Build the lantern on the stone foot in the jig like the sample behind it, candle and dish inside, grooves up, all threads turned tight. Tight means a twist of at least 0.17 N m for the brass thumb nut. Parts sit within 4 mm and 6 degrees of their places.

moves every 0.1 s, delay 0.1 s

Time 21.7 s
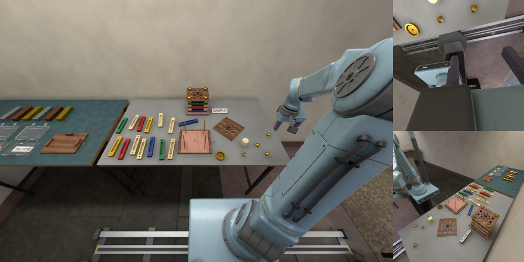C549 R589610350501600501600499501072e560519285

hold
B500504500
B500514500
B500528500
B500540501
B500550501
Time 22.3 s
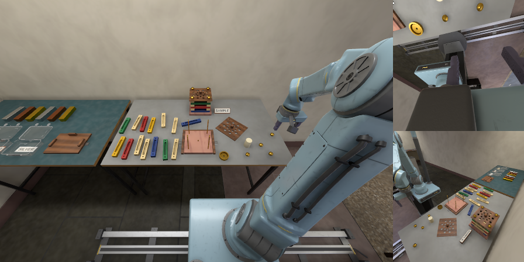C549 R589610350500600501600500501072e562519285

B500556501
B500559501
B501558501
B501553500
B500545500
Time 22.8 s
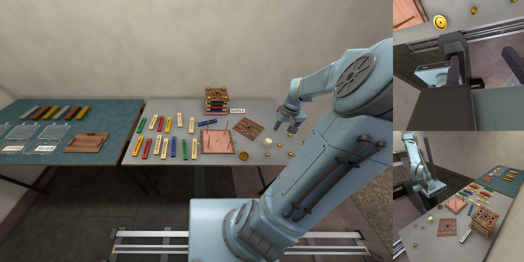C549 R589610350501600500600499501072e560519285

B500534500
B500521501
hold
hold
hold
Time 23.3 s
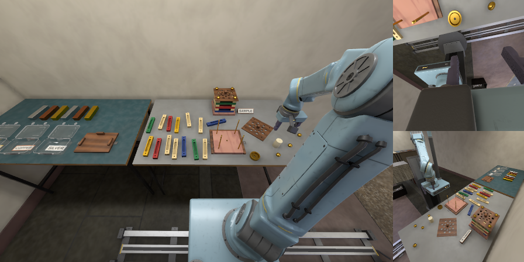C549 R589610350501600500600499501072e559519285

hold
hold
hold
R499504500500499500500
R497511499500497500500
R494524499500493500500
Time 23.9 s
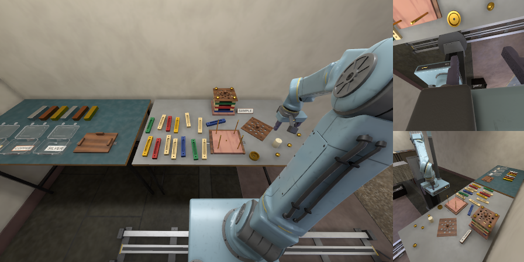C549 R589611350501600501600499502072e560519286

R492536499500490500500
R490545498500487500500
R489549498500486500494
R488551498500485500500
R488552498500485500500
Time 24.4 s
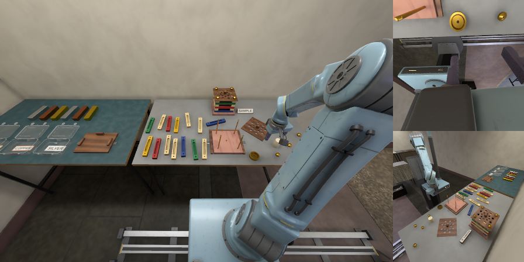C549 R584633350500600500597500524068e566525297

R488551498500485500500
R489548498500487500500
R490540498500490500500
R492531498500492500500
R496518499
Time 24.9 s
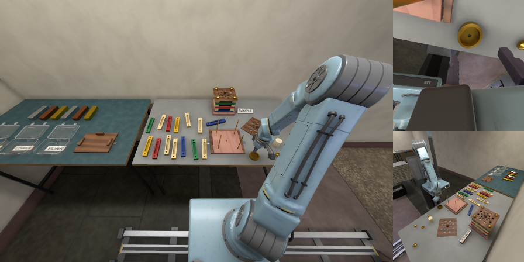C549 R578658348500600500589500546066e571535314

R499509500
hold
hold
hold
R500500500500499500500
hold
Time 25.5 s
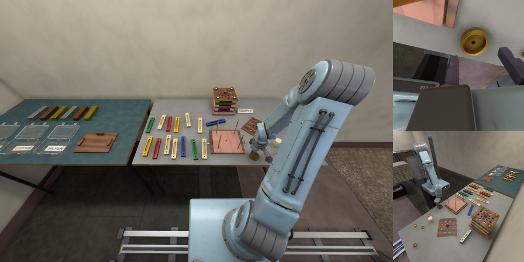C549 R577662348500600500587500548066e571537316

R500502500
R500505500
R500511500
R501518499
R501522499
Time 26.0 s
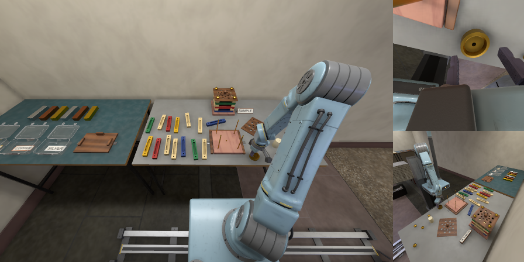C549 R577666348500600500587500549066e572540319

R501521500
R501516501
R501510501
R500504500501500500479
R501502500
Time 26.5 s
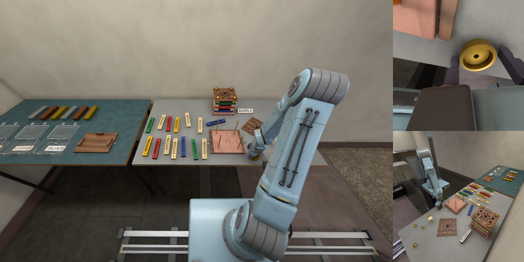C549 R578674349500600500587500549066e573545325

hold
R501500501
hold
hold
hold
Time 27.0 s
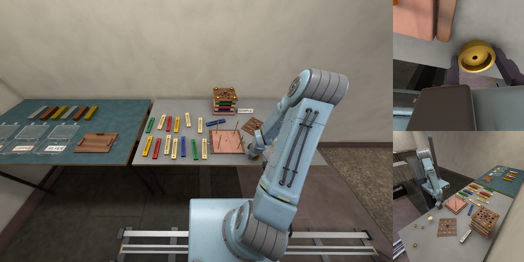C549 R578674349500600500587500549057e574546325

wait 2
R500495500
R500488500
R500475500
R498462501
R494454504
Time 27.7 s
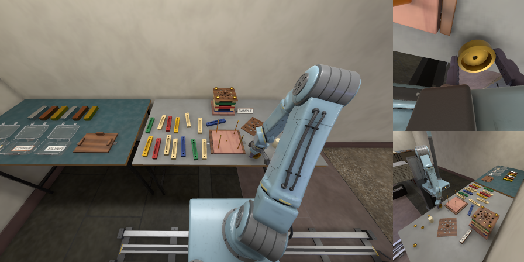C549 R578664349500600500587500549057e572538317

R490452507
R484451511
R479453514
R474458518
R472464520
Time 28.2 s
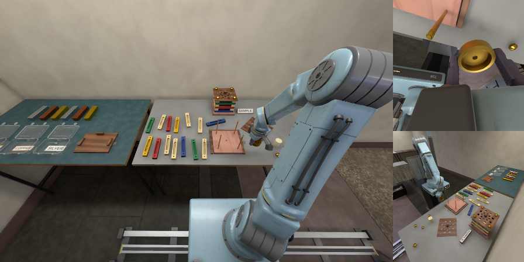C549 R567637356500600501587500549057e563526302

R466475524
R461487527
R457496529
R458501528
R464502524
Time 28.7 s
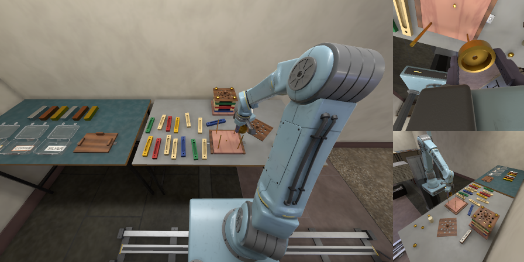C549 R547632369500600500587500549057e554528308

R473502519
R484500511
R492500506
hold
R500500500
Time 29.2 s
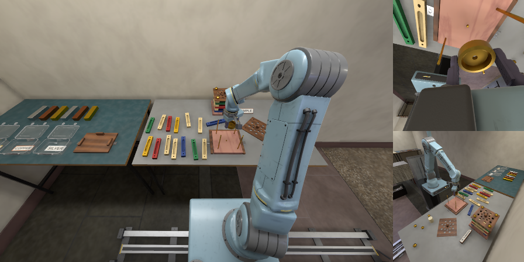C549 R539633375500600500587500549057e550530313

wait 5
R501499500
hold
hold
R500500500
hold
R500502500
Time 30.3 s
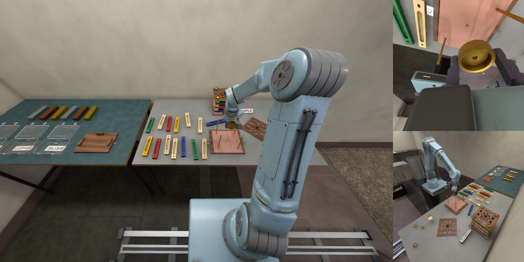C549 R539633375500600501587500549057e551530313

R500505500
R500515500
R499529501
R499540501
R500546500
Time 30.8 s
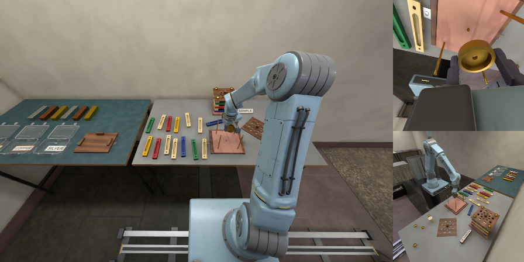C549 R539645375500600500587500549057e551535320

R500547499
R500546500
R500539500
R500527500
R500515499
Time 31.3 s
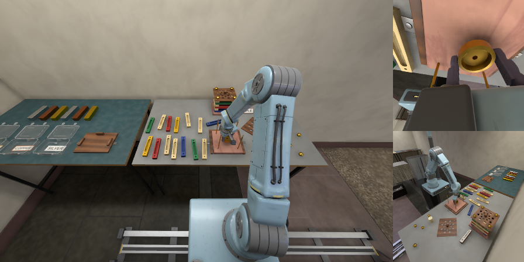C549 R539668375500600500587500549057e549547333

R500507499
R500503500
hold
hold
R500501500500501500510
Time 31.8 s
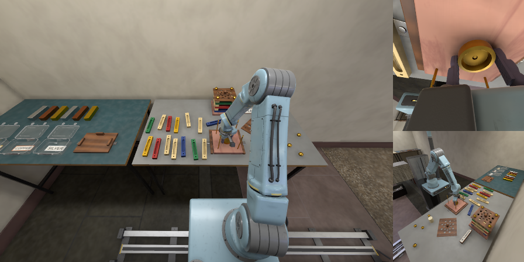C549 R539669375500600500587500549057e549548334

R500501500500501501509
hold
R501499500500500500500
R499499499
R498499499
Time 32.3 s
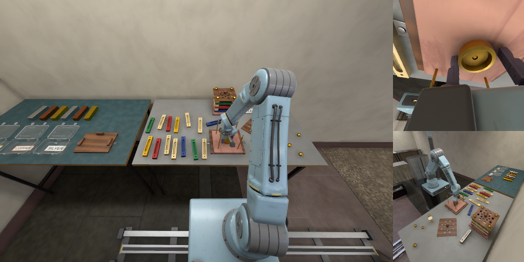C549 R539669375500600500587500549066e549548334

R498496499
R499492500
R502483500
R505471500
R515466499500500500482
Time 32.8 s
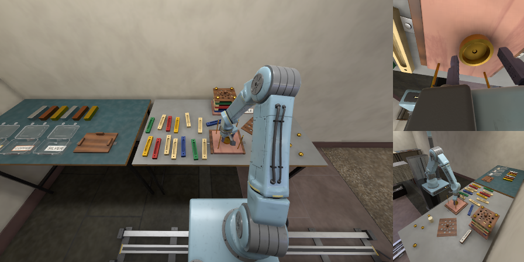C549 R539661375500600500587500549066e550543329

R529470498
R543479498500501500500
R551487497
R556493497499501500500
R557498497499502500500
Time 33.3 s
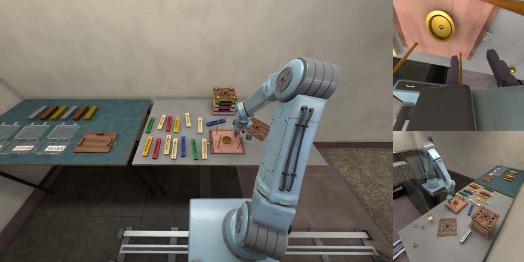C549 R563651374500600500588500547048e563538321

R557502497500502500500
R557503497
R557504497500501500500e535510493
R558504496500502500500
R558505496
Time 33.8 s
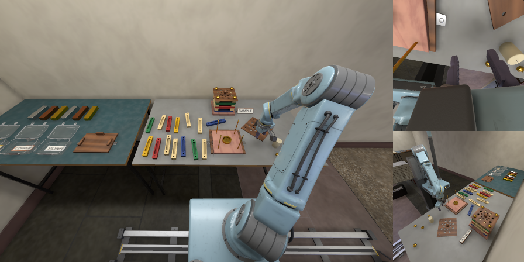C549 R597652372500600500590500544048e581542317

R556504497500502500500
R550504498
R542503498
R530502498
R515501499
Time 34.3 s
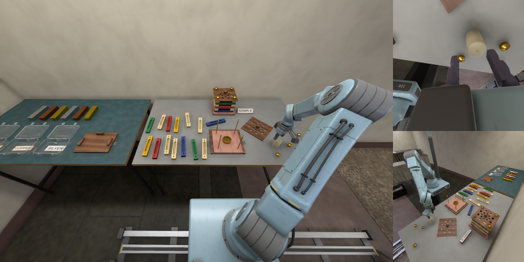C549 R619654370499600500590501543048e594549315

R505500500
R501500500
hold
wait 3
R500504500
R500509500
